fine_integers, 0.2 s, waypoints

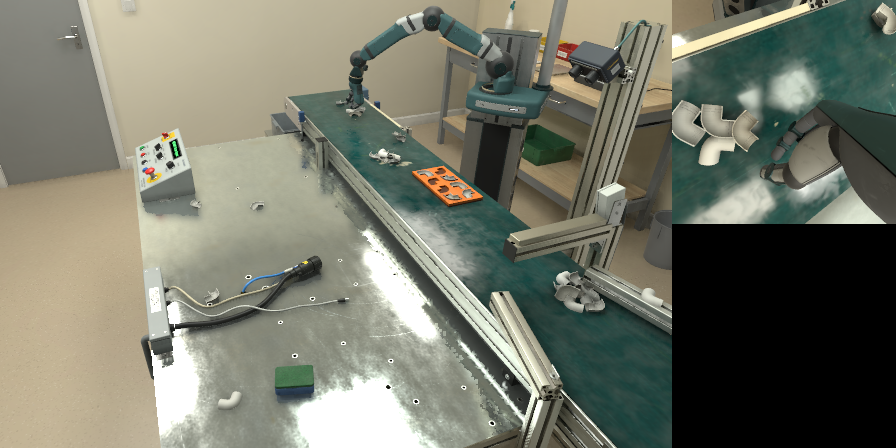R 208 -631 960, -19 -65 -74, 30 67 -67, 4, tips 19 23 125, 20 45 119, 5 40 64. Base. Camera 2286 436 1774, -74 -41 -53, -48 88 0
20830,-63089,95990,-5506,-28156,11137,434,1908,2332,12541,2028,4516,11938,535,4017,6406,0,0,0

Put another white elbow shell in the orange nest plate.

20777,-63115,96020,-5495,-28164,11204,451,1972,2277,12543,2028,4512,11987,537,4018,6396,0,-1,0
